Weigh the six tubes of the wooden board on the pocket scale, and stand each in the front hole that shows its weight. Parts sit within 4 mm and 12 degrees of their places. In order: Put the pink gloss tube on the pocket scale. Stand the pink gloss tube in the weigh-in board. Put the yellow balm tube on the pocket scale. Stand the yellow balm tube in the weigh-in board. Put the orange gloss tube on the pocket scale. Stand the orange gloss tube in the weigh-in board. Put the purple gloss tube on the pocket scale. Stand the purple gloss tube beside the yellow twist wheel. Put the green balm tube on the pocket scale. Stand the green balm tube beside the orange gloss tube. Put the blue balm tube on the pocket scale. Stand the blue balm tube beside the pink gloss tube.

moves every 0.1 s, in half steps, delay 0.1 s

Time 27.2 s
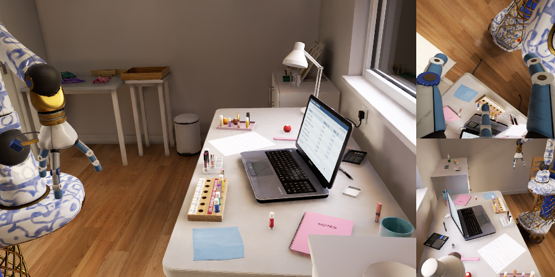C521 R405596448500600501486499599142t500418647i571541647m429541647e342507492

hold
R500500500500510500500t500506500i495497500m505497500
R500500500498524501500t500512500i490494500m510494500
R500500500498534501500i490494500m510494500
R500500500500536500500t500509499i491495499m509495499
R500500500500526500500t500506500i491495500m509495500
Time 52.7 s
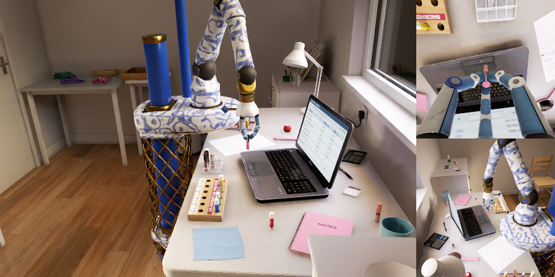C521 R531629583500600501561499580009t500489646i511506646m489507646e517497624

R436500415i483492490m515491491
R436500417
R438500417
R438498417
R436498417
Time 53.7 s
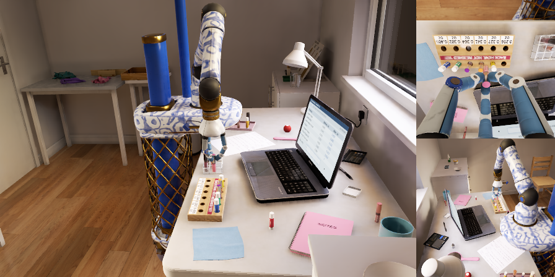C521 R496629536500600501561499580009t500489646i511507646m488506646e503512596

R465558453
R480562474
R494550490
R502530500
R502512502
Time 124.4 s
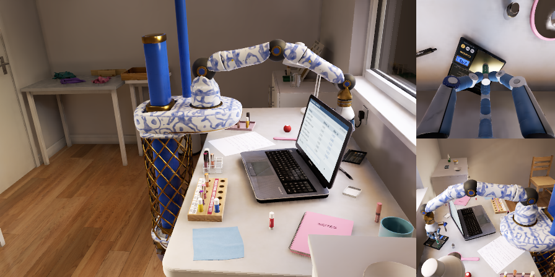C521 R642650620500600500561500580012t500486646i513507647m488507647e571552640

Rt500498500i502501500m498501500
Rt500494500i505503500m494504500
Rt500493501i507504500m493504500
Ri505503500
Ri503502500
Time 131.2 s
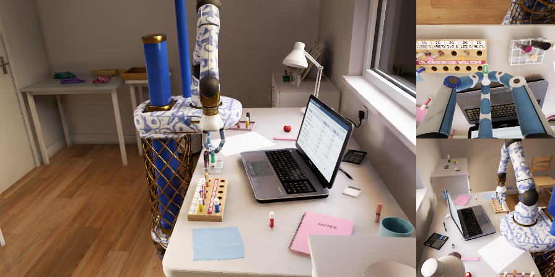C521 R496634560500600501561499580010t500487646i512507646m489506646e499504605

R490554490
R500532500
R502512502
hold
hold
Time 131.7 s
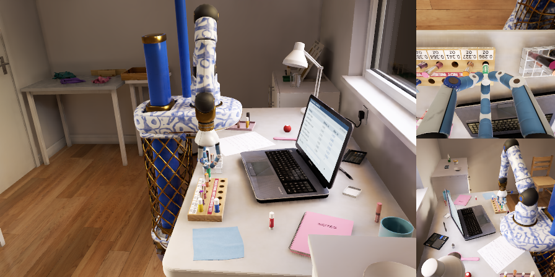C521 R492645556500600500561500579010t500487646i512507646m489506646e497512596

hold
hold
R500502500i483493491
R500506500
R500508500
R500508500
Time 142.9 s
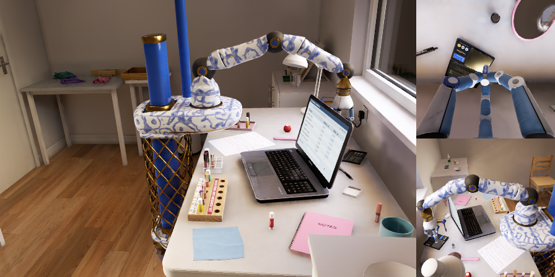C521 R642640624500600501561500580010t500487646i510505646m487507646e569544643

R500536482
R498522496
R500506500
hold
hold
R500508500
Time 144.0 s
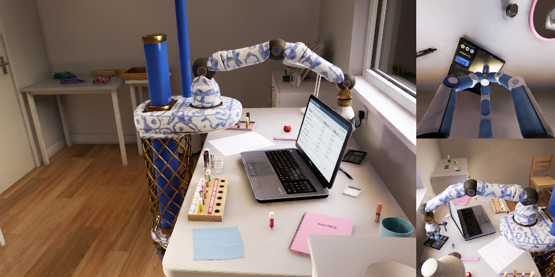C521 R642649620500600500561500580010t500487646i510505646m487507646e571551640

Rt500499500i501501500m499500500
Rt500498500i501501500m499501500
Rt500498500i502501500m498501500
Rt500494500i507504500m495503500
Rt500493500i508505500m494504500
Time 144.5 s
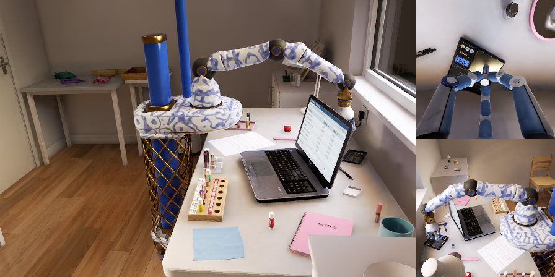C521 R642650620500600500561500580016t500484646i512507646m485508646e571551640

Rm496503500
hold
Ri502501501
hold
Rt500500501m499500501
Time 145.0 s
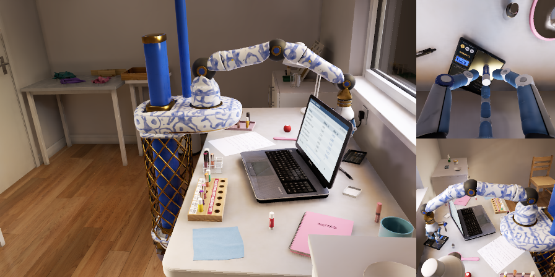C521 R642650620500600500561500580030t500477646i520511646m480512646e571551640

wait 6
R500500500
hold
hold
Rt500506500i495497500m505497500
hold
Rt500506500i495497500m505497500
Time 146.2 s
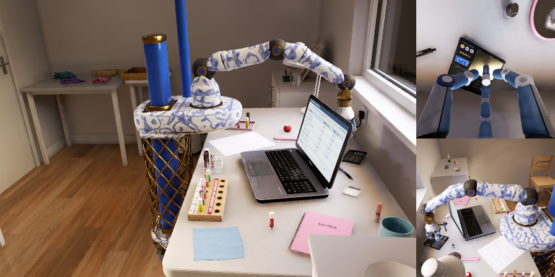C521 R642650620500600500561500580030t500478647i520511647m480511647e571552640

Rt500506500i495497500m506497500
Rt500506500i495497500m505497500
Rt500506500i495497500m506497500
Ri494497499m504498499
Rt500505497i493496496m507496496
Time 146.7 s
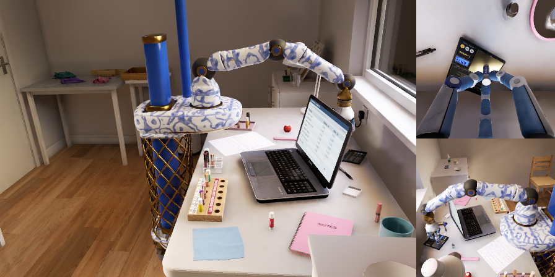C521 R642650620500600500561500580013t500487647i513508648m487508648e571552640

Rt500510494i487493492m513492492
Rt500514492i483490488m518490488
R500488500t500513493
R500470502
R500454516i483492490
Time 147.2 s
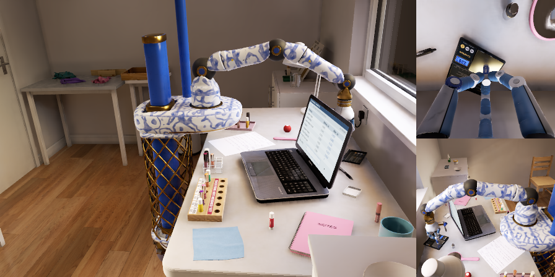C521 R642649620500600500561500580010t500488646i512506646m488507647e571551640

R499444542m516491490e493458534
R497450570
R494470592
R482486598
R460490593
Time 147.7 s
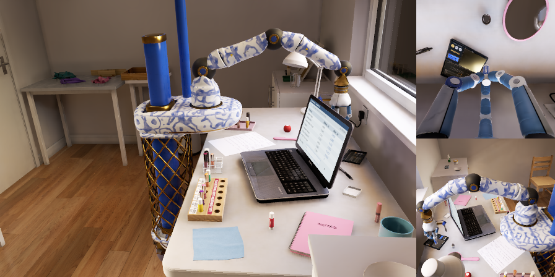C521 R641637634500600500561500580010t500488646i512507646m488507647e569540649

R436488579
R417488560
R407488546
R403488536
R397488526
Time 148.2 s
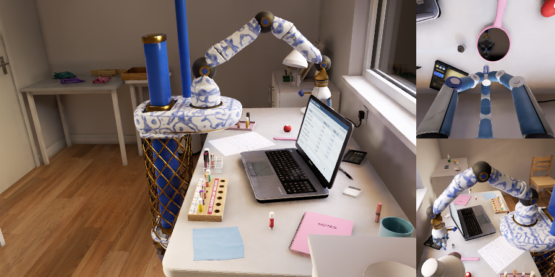C521 R623634654501600500561500579010t500488646i512507646m488507647e559521660

R396488516
R396490498
R398490478
R407490458
R415492438
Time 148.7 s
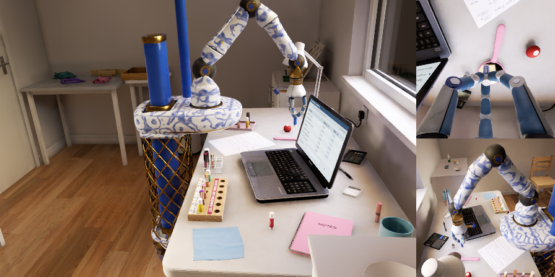C521 R595631656501600500561499579010t500488646i512507646m488507647e543505661

R423494427
R427494421
R430494419e467482465
R429496421e469486467
R432496419e469488463
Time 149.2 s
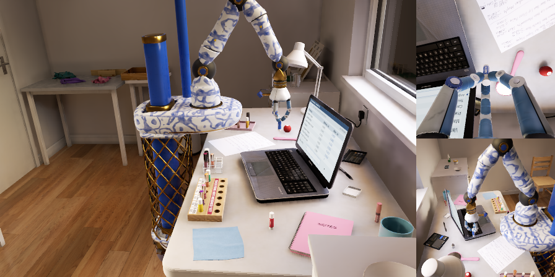C521 R573629637501600500561499579010t500488646i512507646m488507647e532498650

R432496419
R432498419
R432498419
R434498419
R434500417
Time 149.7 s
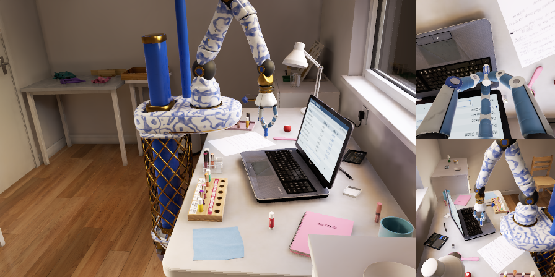C521 R554629614501600500561499579010t500488646i512507646m488507647e523495639

R434500419
R434500419
R432500419
R432500419500500502500
R434500417
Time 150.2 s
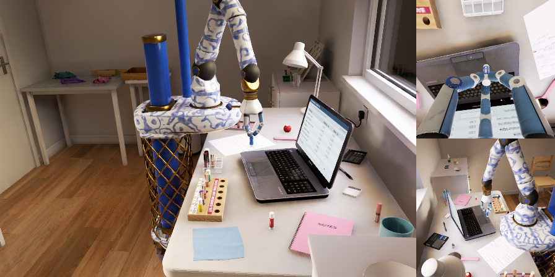C521 R536629592501600500561499579010t500488646i512507646m488507647e515496627

R434500419
R432498419
R432498419
R434500419e483520460
R434500419e483522458
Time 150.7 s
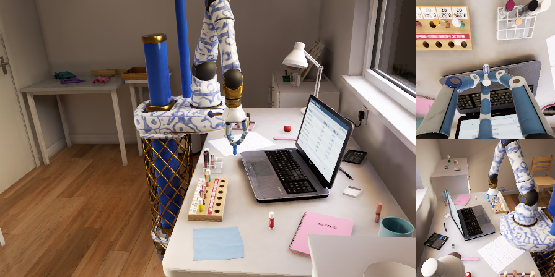C521 R517629569500600501561499579010t500488646i512507646m488507647e507499615

R434500419
R432500419
R433508421
R435520423
R447540435
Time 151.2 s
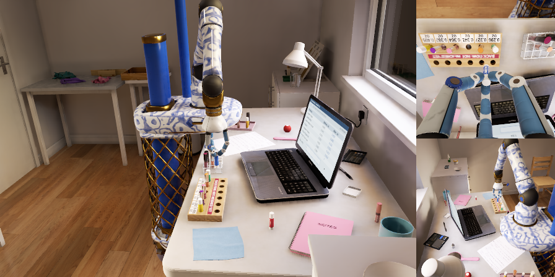C521 R498629546501600501561499580010t500488646i512507646m488507647e500507602

R463560455
R480562476
R494550490
R500532500
R502514502
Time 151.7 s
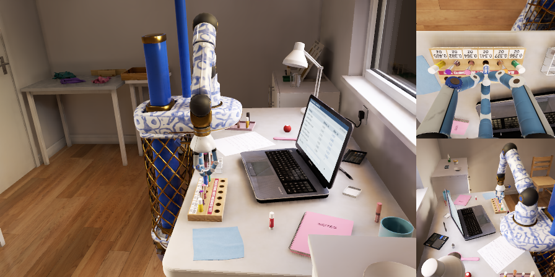C521 R489643535500600501561499579010t500488646i512507646m488507647e496520589

hold
hold
hold
R498502500
R496506498i483493490m517491490
R498510498
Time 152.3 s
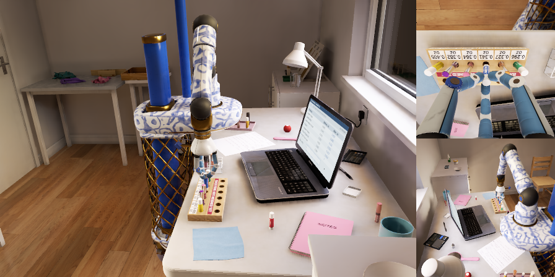C521 R489645536500600500561500579010t500488646i512507646m488507647e495521588

R500510500
R500512500
R500514500
R500508500
hold
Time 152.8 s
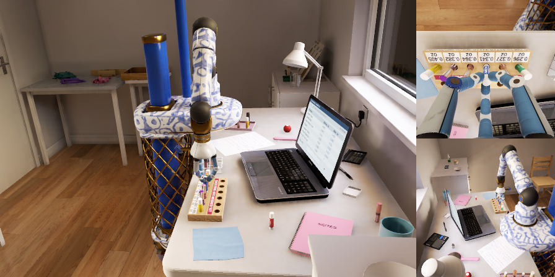C521 R489649535500600500561500579010t500489646i512507646m488507647e495523587

hold
R500508500
R500516500
R500516500
R500512500t500509495i487494493m513493493
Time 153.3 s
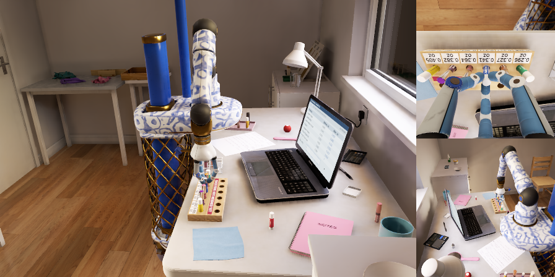C521 R489651535500600500561500579010t500489646i512507646m488507647e495524586

R500506500t500503499i495498498m505498498
Rt500499500i501500500m499500500
Rt500499500i501501500m499500500
Rt500498500i501501500m499501500
Rt500498499i502501499m498501499
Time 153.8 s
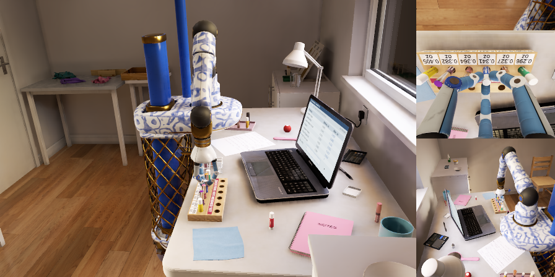C521 R489652535500600500561500579014t500487647i514508647m486508647e495525585

Rt500493499i505503499m496503499
Rt500493500i505503500m495503500
Ri503502500m496502500
Rm498501500
R500496500
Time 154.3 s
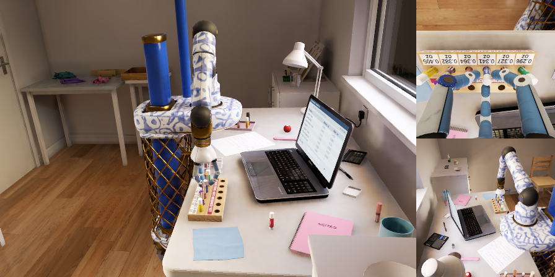C521 R489652535500600500561500579026t500480646i518511646m482510647e495525585

R500476500
R500452502t500497500i503501500m497501500
R500428502t500491500i508504500m493504500
R498412500t500486500i512507500m488507500
R494404500t500486500i512507500m488507500e507450544
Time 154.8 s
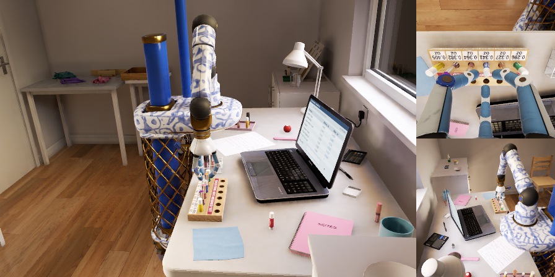C521 R489645535500600500561500579029t500478646i519511646m480511646e495519590

R490402502t500491500
R486406502
R480414502
R482432504
R488452502
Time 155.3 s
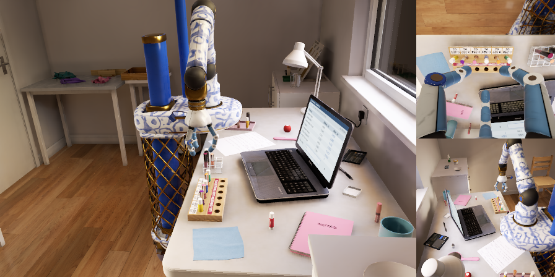C521 R486617536501600499561500580059t500462647i532518646m468518647e494506602

R494476500
hold
hold
R500500500
hold
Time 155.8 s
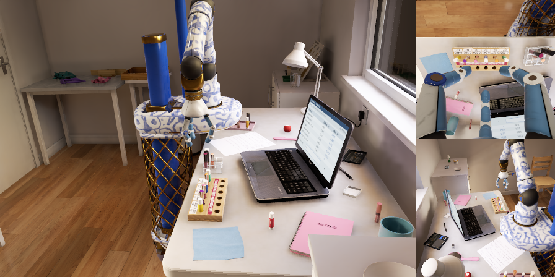C521 R484610536500600500561500580059t500462647i532519646m467519647e494504605

hold
hold
hold
hold
hold
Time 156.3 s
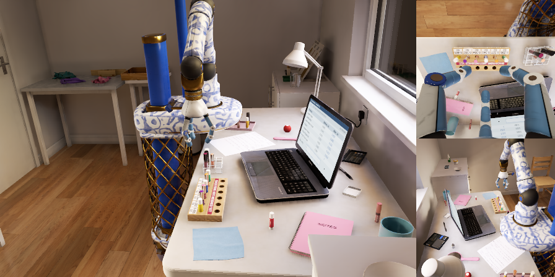C521 R484610536500600500561500580059t500462647i532519646m467519647e494504605

hold
hold
hold
hold
hold
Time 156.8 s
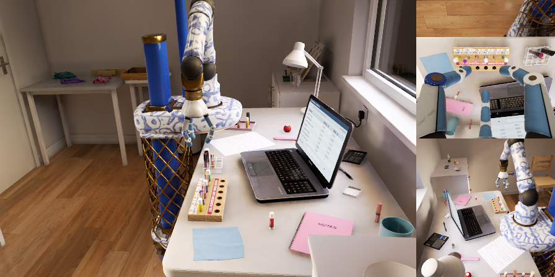C521 R484610536500600500561500580059t500462647i532519646m467519647e494504605

done
